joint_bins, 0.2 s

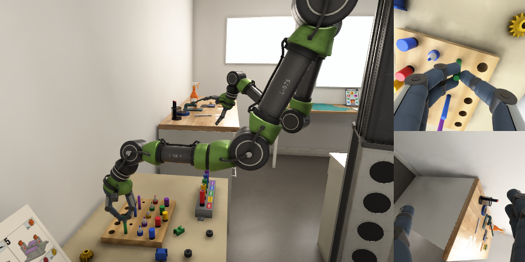R joints 18 3 121 0 -107 0, 569 -374 320, 80 -25 -54, 52 -16 84, 126, tips 0 -75 146, 12 74 147, -12 74 147. L joints 10 15 74 -13 -54 -157, 598 334 90, -6 -3 -100, 88 48 -6, 0, tips 0 9 145, 12 -7 146, -12 -8 146. Torso joints 755. Base. Camera 73 889 594, 40 -87 -28, -91 -42 0

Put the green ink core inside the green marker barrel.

128 128 128 128 128 128 255 128 128 128 128 128 128 128 128 128 128 127 153 131 105 122 1 128 128 128 128 129 128 128 129 128 128 128 128 128
